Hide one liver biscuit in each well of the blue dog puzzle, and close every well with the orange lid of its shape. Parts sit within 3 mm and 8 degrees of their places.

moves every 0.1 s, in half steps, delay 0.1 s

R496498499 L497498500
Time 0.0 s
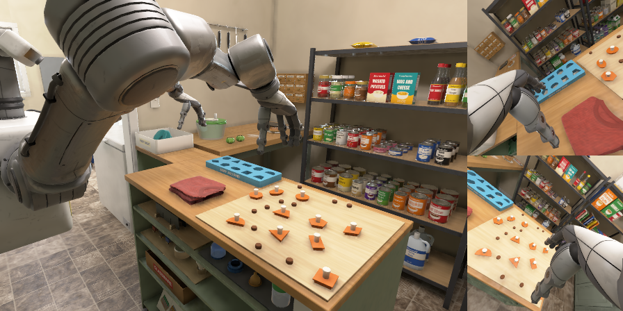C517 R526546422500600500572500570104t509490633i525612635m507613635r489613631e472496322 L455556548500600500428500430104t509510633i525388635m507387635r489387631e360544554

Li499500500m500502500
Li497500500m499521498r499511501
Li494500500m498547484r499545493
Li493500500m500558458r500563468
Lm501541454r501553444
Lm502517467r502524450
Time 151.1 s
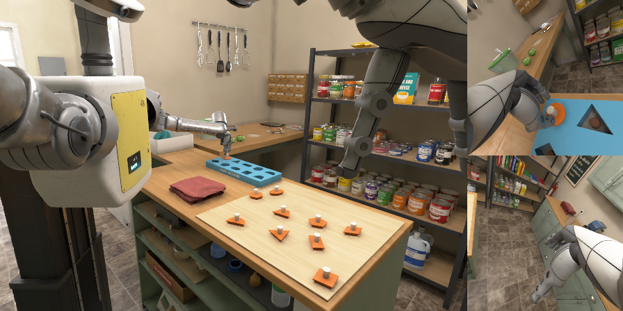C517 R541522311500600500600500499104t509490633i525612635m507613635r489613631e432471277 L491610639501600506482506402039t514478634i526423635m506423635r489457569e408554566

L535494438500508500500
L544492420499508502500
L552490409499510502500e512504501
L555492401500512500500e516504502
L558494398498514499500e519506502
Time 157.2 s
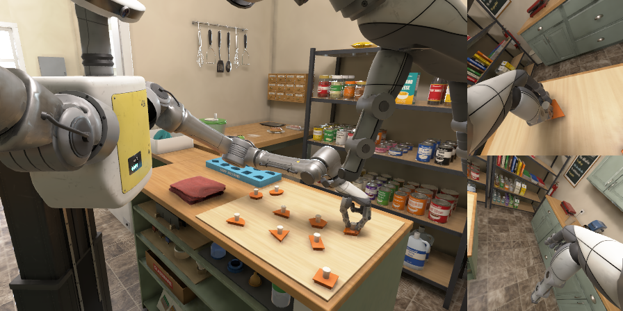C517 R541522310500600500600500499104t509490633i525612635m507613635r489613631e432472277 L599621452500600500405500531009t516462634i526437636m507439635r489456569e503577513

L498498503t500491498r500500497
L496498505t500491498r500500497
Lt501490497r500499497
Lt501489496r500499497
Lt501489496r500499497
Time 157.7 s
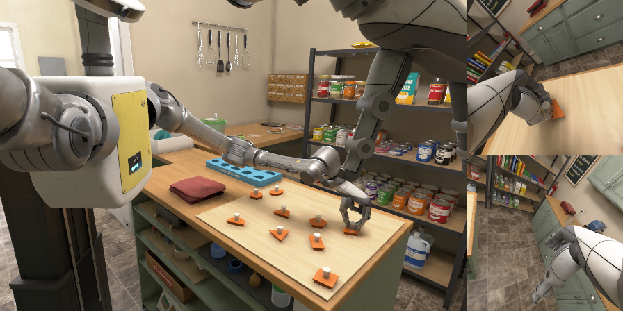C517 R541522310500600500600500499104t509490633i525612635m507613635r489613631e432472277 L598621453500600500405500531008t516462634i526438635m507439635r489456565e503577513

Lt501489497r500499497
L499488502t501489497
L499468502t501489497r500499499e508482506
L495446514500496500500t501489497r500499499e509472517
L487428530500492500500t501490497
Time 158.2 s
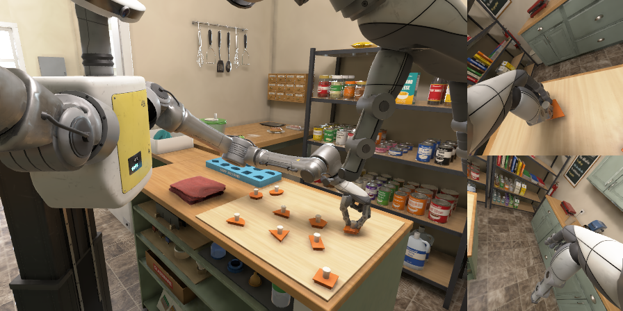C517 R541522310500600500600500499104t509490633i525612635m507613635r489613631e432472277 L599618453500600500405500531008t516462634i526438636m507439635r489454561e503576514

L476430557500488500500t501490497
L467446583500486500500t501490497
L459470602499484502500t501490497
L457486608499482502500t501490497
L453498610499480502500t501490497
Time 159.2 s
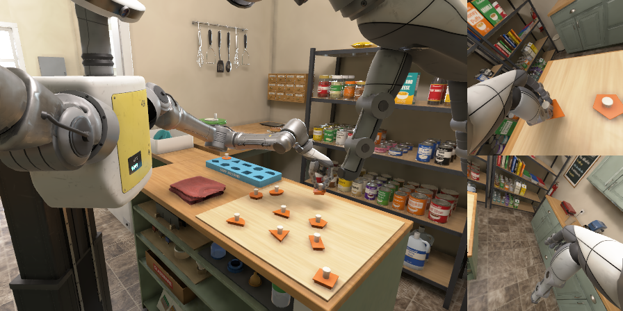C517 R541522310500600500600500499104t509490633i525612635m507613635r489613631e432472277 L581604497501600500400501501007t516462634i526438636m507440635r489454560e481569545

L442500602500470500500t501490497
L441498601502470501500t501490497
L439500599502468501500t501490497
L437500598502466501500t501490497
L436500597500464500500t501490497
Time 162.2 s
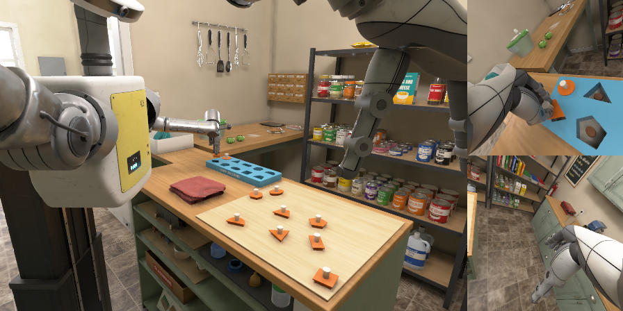C517 R541522311500600500600500499104t509490633i525612635m507613635r489613631e433471278 L475608625500600503507503400007t516462634i526438636m507440635r489454560e395555562

L496516499t500490497
Lt500490497
Lt500490497
Lt500490497
Lt500490497
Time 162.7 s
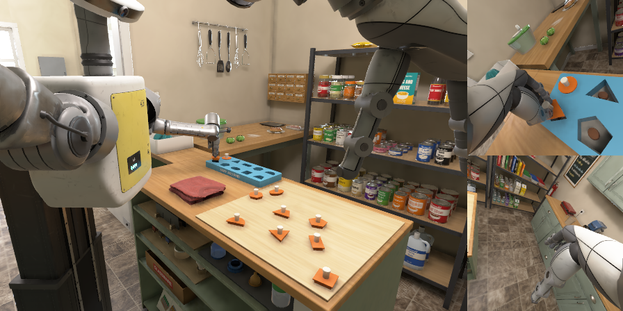C517 R541522311500600500600500499104t509490633i525612635m507613635r489613631e433471278 L474611625499600503509503400007t516462634i526438636m507440635r489454560e395557561

Lt500490497
Lt500490497
L500498497t500490497
Lt501490497
Lt501490497
Lt501490497
Lt501490497
L497498498t501490497
L496504495504500501500t501490497
L496510495508500503500t501490497
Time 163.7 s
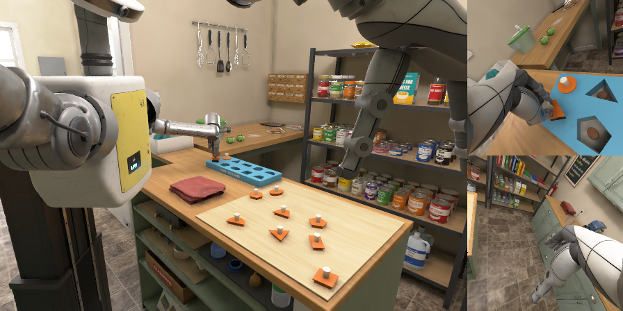C517 R541522311500600500600500499104t509490633i525612635m507613635r489613631e433471278 L475612625499600503509503400007t516462634i526438636m507440635r489454560e395557561

L498512496t501490497e502500501
L498512499t501490497
L497514498t501490497
L497516498t501490497
Lt501490497
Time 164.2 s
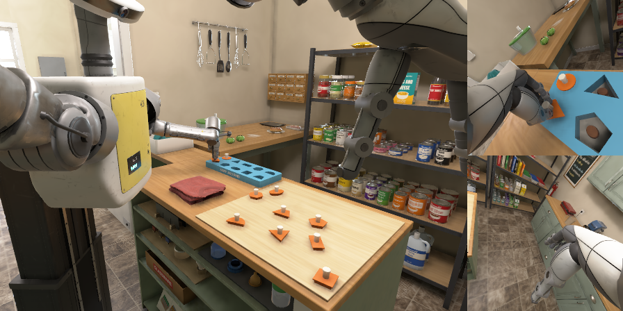C517 R541522311500600500600500499104t509490633i525612635m507613635r489613631e432472278 L474615625498600507509507401007t516462634i526438636m507440635r489454560e395558561

L498502499t501490497
Lt501490497i498507497
Lt501490497
Lt501490497
Lt501490497
L498498499t500495499i499503499m500502499
L498496499t500499500i500500501m500501500
Lt500501500i500499500m500499500
L498496499
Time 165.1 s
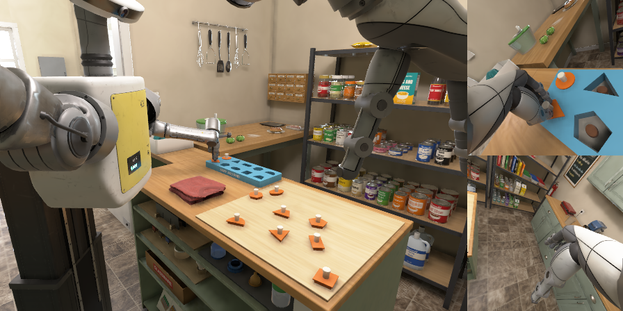C517 R541522311500600500600500499104t509490633i525612635m507613635r489613631e433472278 L474616625498600506509507401009t516463634i526436636m507439636r489454560e395559561

L498494499t500501499i500499499m500499499
Lt500501500m500498500
L498490499t499505500i500495500m500494500r500500501
L498484499t499508500i500492500m500489500r500502505
L498474499t498510500i500490500m500487500r500503507
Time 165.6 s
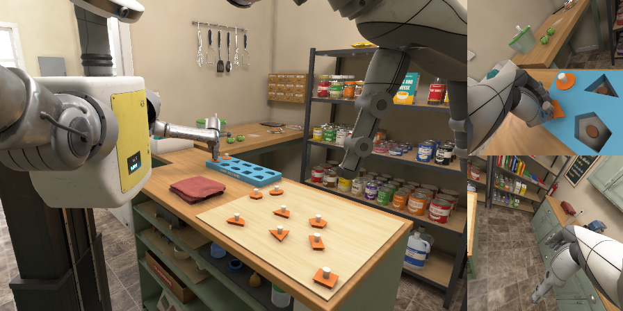C517 R541522311500600500600500499104t509490633i525612635m507613635r489613631e432472278 L474615625498600507509507401017t516467634i526433635m507435635r489454561e395559561

L497464498t499509500i499491500m500490500r500503507
L503466490500504500500t499505500r500501506
L513478473500514500500
L527490452500522500500e493492500
L541494433498524499500r500500501e497494500
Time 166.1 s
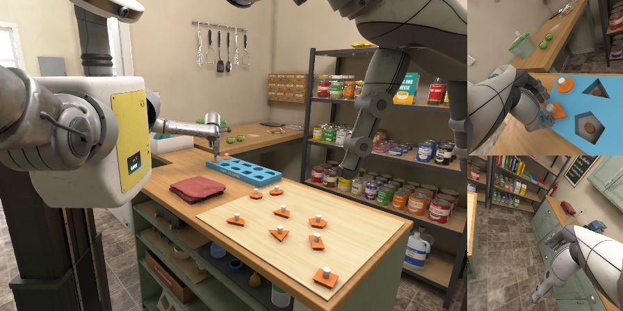C517 R541522311500600500600500499104t509490633i525612635m507613635r489613631e432472278 L476609621498600507502507400038t514476634i525422635m507423635r489457570e394556561

L550494418497524500500e505496504
L557494410497526500500r500500501e514498505
L560494405498528499500e518500506
L560494405498528499500e522502507
L560496405497528500500e530502510
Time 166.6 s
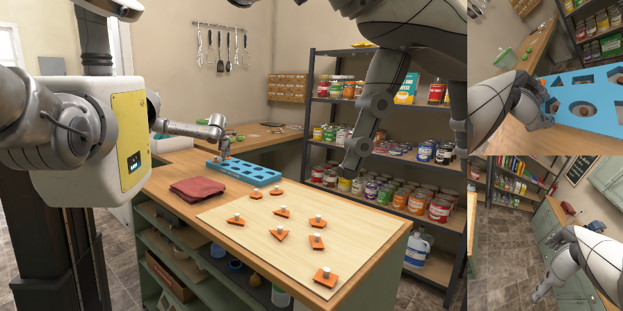C517 R541522311500600500600500499104t509490633i525612635m507613635r489613631e433471278 L490608599500600506479506402038t514477634i525422635m507423635r489457571e395555562

L562498406497530500500e534500511
L565498406497532500500e540504510
L565498406496534499500e543502510
L565498406496536499500e547502511
L563498407498538499500e550502511
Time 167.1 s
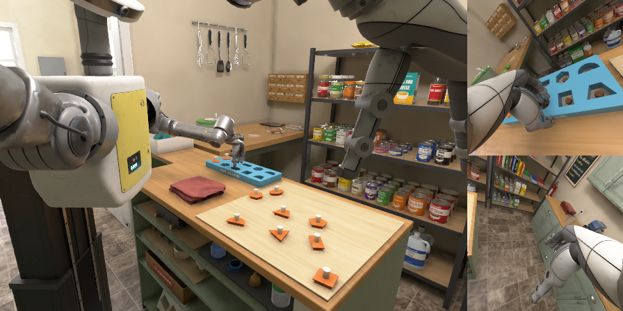C517 R541522311500600500600500499104t509490633i525612635m507613635r489613631e433471278 L507608574501600505453505412038t514477634i525422635m507423635r489457571e405556564

L566498407498538499500e557506508
L566498407497538500500e561508506
L566498404496538499500e565510504
L564498403496540499500e567514501
L563498402497540500500
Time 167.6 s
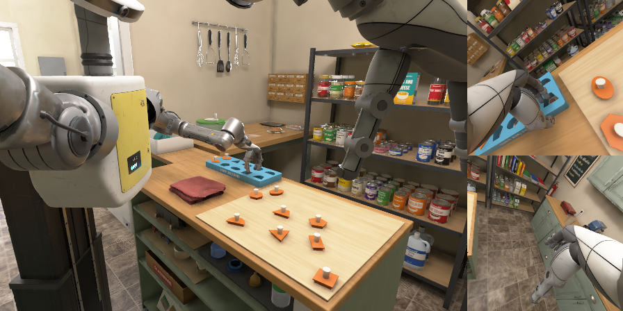C517 R541522311500600500600500499104t509490633i525612635m507613635r489613631e432471277 L524608550502600504426504433038t514477634i525422635m507423635r489457571e420557566

L561496401497542500500
L559496399497540500500
L559498399496540499500
L558498398496540499500
L557498400497538500500
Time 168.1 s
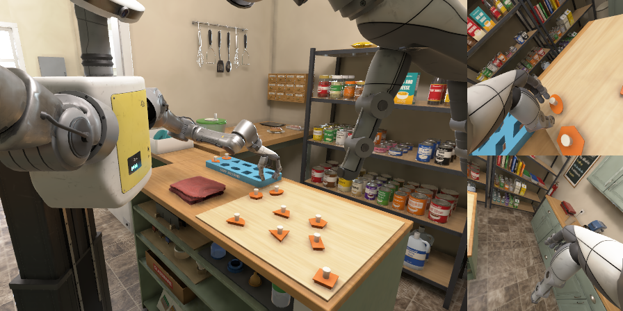C517 R541522310500600500600500499104t509490633i525612635m507613635r489613631e432472277 L539608524502600502407502463038t514477634i525422635m507423635r489457571e439563564

L557498400497538500500
L557498400497536500500
L557496400498534499500
L557496400498534499500e584516459
L554498403497532500500
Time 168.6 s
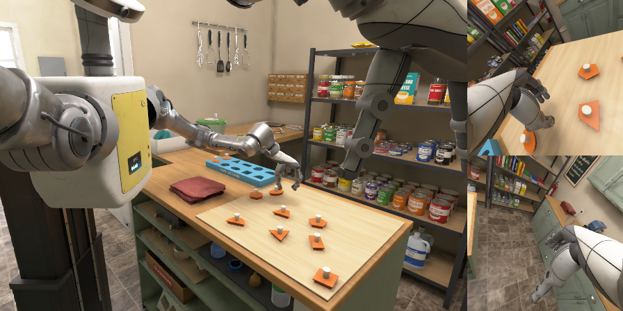C517 R541522310500600500600500499104t509490633i525612635m507613635r489613631e432472277 L554608497501600501400501494038t514477634i525422635m507423635r489457571e460571555

L552498409497530500500
L549498417498530499500
L543498424498530499500
L537498435500526500500
L534498443500524500500
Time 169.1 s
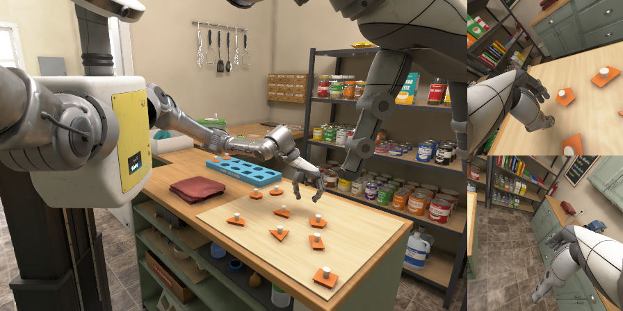C517 R541522310500600500600500499104t509490633i525612635m507613635r489613631e432472277 L566608475500600501402500522038t514477634i525422635m507423635r489457571e478573544

L529500452497524500500
L524504463497524500500
L515508474498520499500
L507512488
L500510497500504500500
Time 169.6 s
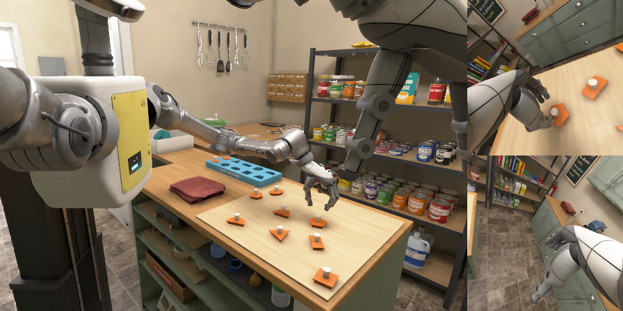C517 R541522310500600500600500499104t509490633i525612635m507613635r489613631e432472277 L573609464500600500408499540038t514477634i525422635m507423635r489457571e488572537

L497506500
hold
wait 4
L498498503
hold
L498498503
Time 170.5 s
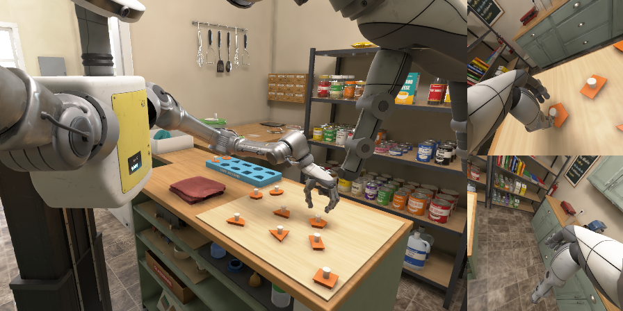C517 R541522310500600500600500499104t509490633i525612635m507613635r489613631e432472277 L573611464499600500409499541038t514477634i525422635m507423635r489457571e488573537

hold
hold
L499520504498500499500t500498500i500501500m500502500
L500542507t501495500i500504500m500505500
L499548504500500497500
L498540503t501496500i500504500m500505500
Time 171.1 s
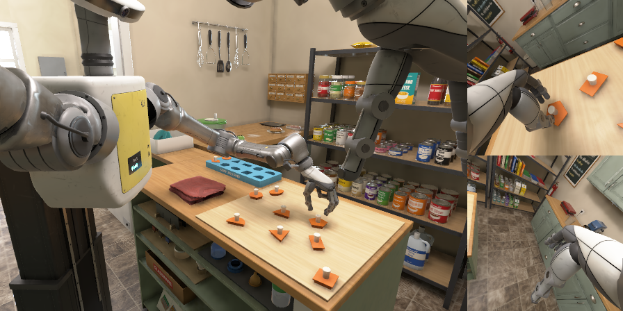C517 R541522310500600500600500499104t509490633i525612635m507613635r489613631e432472277 L573615465500600500409500541035t514475634i525423635m507425635r489457571e486574536

L499524502t501497500i500504500m500505500
L499510502t501497500i500504500m500505500
Lt501497500i500504500m500505500
Lt501497500i500504500m500505500
Lt501497500i500504500m500505500
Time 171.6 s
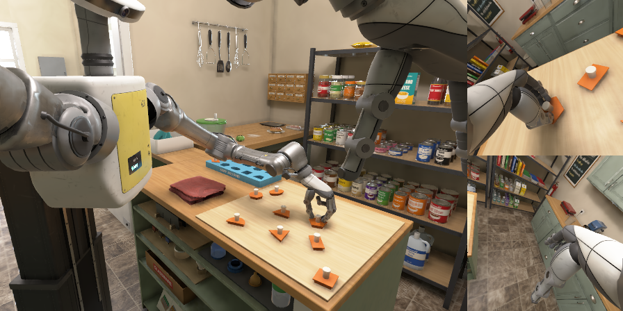C517 R541522310500600500600500499104t509490633i525612635m507613635r489613631e432472277 L573621465501600500409501541022t515469634i525430635m507433635r489457571e484578535

Lt501497500i500505500m500505500
Lt501496500i500505500m500505500
Li500505500m500505500
Lt500501500i500505500m500506500
Lt500499500i500501500m500501500
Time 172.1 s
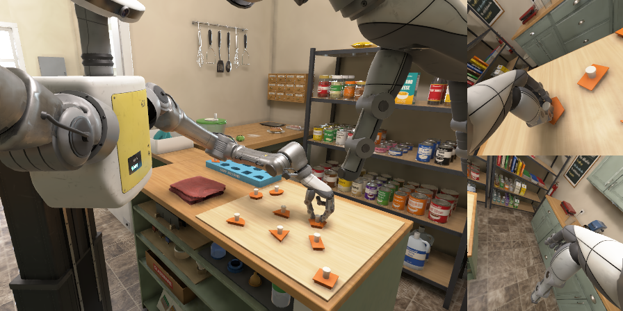C517 R541522310500600500600500499104t509490633i525612635m507613635r489613631e432472277 L573621465501600500409501541012t516466634i525436636m507440636r489457571e484578535

L497496500t501493498i500502499m500501498r500500499
L497480500t501487497i499502499m499502498r500500497
L496458505500498500500t501487496i499505498m499505497
L488436519500488500500t501490497i499506498r500500497
L477424540500476500500t500491498i499508498m500505498r500500497
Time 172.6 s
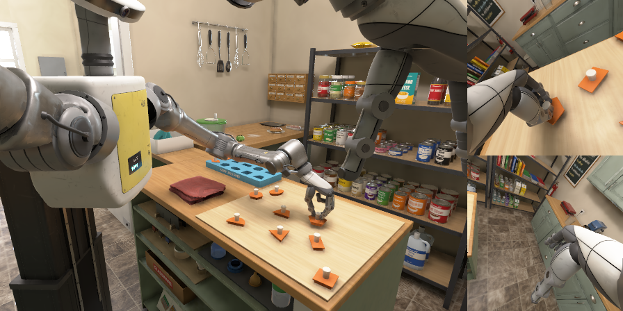C517 R541522310500600500600500499104t509490633i525612635m507613635r489613631e432472277 L573617465501600500409501540008t516463634i526436636m506441635r489457569e485576536

L460436565500470500500t500491497i498508497r500500497e469472544
L447458585500468500500t500491497r500500497e447474555
L440480598500468500500t500490497r500499497
L439494602499468502500t500490497m500503499r500499497
L438500604500466503500t500490497r500499497
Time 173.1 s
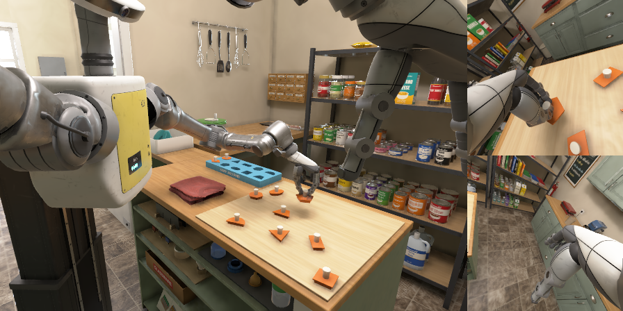C517 R541522310500600500600500499104t509490633i525612635m507613635r489613631e432472277 L563604482502600500401502516007t516463634i525437635m507443635r489456564e474570548

L439502602502466501500t500490497
L439500602503466500500t500490497r500499498
L439500602502464501500t500490497
L438500604502462501500t500490497r500498499
L438500604502462501500t500490497i499507498e420464532
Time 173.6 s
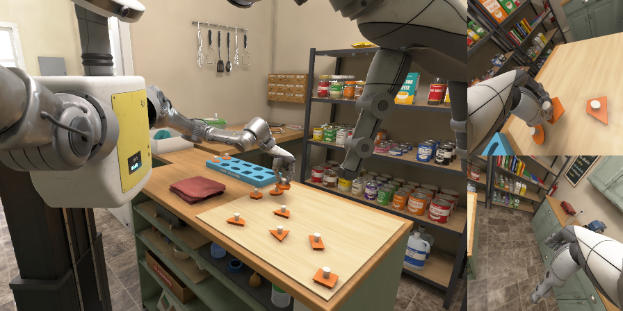C517 R541522310500600500600500499104t509490633i525612635m507613635r489613631e432472277 L548604509502600500401502486007t516463634i525437635m507442635r489455561e452564560

L438500604502462501500t500490497e421460528
L438500604502460501500t500490498e424466520
L436500603503460500500t500490497e426468514
L436502603503460500500t500490497e429470511
L436500603502458501500t500490497
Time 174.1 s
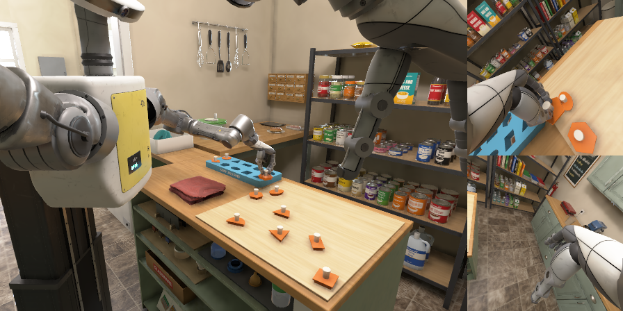C517 R541522311500600500600500499104t509490633i525612635m507613635r489613631e432472277 L533604536502600500412502453007t516463634i526437636m507442635r489453560e431555567

L436500603502458501500t500490497
L435500601502460501500t500490497
L433500600502460501500t499490497
L433500600503460500500t499490497
L435500601504460501500t499490497e453498492
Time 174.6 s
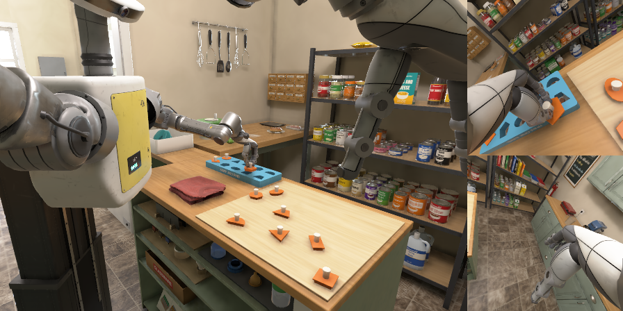C517 R541522311500600500600500499104t509490633i525612635m507613635r489613631e432472277 L518604562502600500434501425007t516463634i526437636m507442635r489453560e413551568

L435500601503462502500t499490497e458494493
L436500600502462501500t499490497e463496492
L437500595502464501500t499490497e466500492
L441500591502464501500t499490497e475502493
L445500581503466500500t499490497e484502495
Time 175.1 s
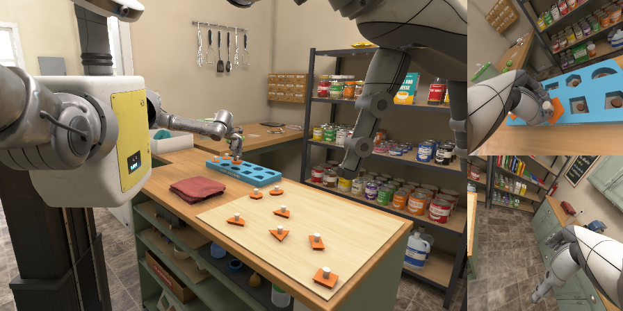C517 R541522311500600500600500499104t509490633i525612635m507613635r489613631e432471277 L502604588501600501462502408007t516463634i526437636m507442635r489453560e402550565

L451502573504466501500t499490497e492504497
L459508564503466502500t499491497
L464516553502468501500t499491497
L472522539502468501500t499490497
L479526527502470501500t499490497
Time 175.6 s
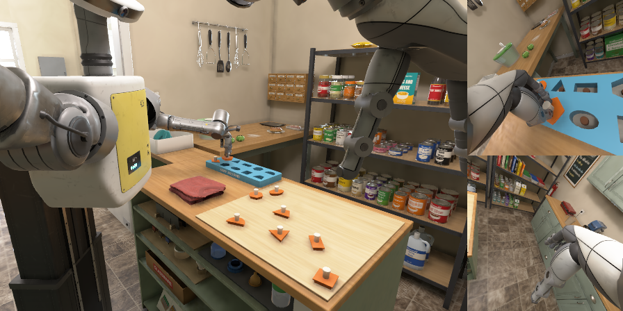C517 R541522311500600500600500499104t509490633i525612635m507613635r489613631e432471278 L491606606501600502491502400007t516463634i526437636m507442635r489453560e400552564

L489524514503482500500t499490497
L495520504502492501500t499490497
Lt499490497
L498502499t499490497
Lt499490497
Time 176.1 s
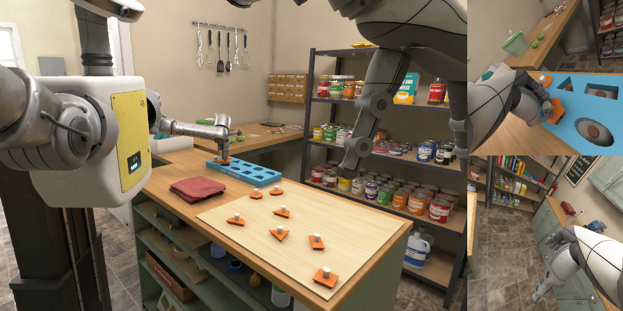C517 R541522311500600500600500499104t509490633i525612635m507613635r489613631e432471278 L489611610499600503505503400007t516463634i526437636m507442635r489453560e403556564

Lt499490497
Lt499491497i498508497m500502499
Lt499491497
L497496498t499490497
Lt499490498
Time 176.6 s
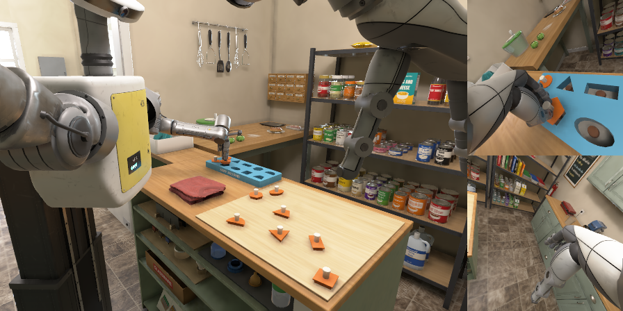C517 R541522311500600500600500499104t509490633i525612635m507613635r489613631e432471278 L489612610499600503505503400007t516463634i525438635m507442635r489453560e403556564

Lt499490498
Lt499490497
Lt498490497
Lt498490497
L497502498501498498500t498490497
